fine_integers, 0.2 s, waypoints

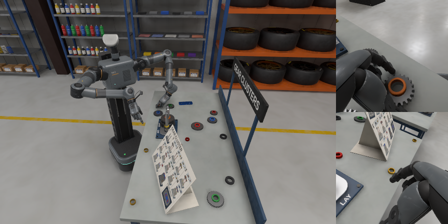R 553 -54 1003, 13 34 -93, 84 -53 -8, 63, tips 16 -8 123, 28 100 125, 6 44 75, -13 40 66. L 309 275 864, -40 -16 -90, -47 88 5, 48, tips 17 -2 123, 27 -90 125, 6 -44 75, -13 -40 67. Base. Camera 1613 -546 1881, -66 47 -58, 58 82 0
55347,-5431,100330,-25219,-13684,-4098,6314,1642,-790,12309,2842,9979,12518,560,4369,7471,-1308,3992,6638,30924,27514,86424,6614,-26206,850,4815,1678,-209,12335,2748,-8974,12507,560,-4374,7499,-1308,-4000,6678,0,0,0

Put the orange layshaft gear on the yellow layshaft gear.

55333,-5422,100360,-25221,-13685,-4101,6290,1654,-796,12307,2823,9975,12520,560,4387,7441,-1331,4005,6569,30912,27542,86465,6614,-26210,838,3474,1685,-1108,12336,2703,-8004,12496,560,-4387,7462,-1308,-3986,6732,0,0,5
